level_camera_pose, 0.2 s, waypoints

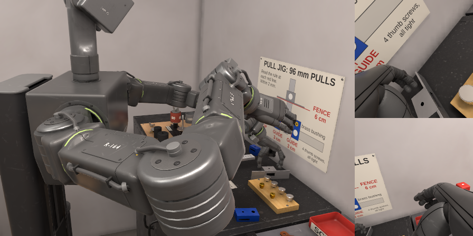R 221 235 693, 21 66 72, 97 -3 -25, 81, tips 13 -10 103, 18 89 104, 3 90 105, -11 90 102, -24 88 86. L 342 515 990, 0 100 0, -100 0 -8, 59, tips 13 -3 104, 20 -75 106, 5 -76 105, -8 -34 55, -18 -32 50. Base. Camera 561, 1 33 95, 100 -2 0
R555559423521566572597497475081t500500500i500500500m500500500r500500500l500500500 L586629498500600500400500492059t500500500i500500500m500500500r500500500l500500500 B500500500

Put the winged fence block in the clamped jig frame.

R555559423520566572597497475081 L585632498499600500400499492056t500497500i500502500m500503500
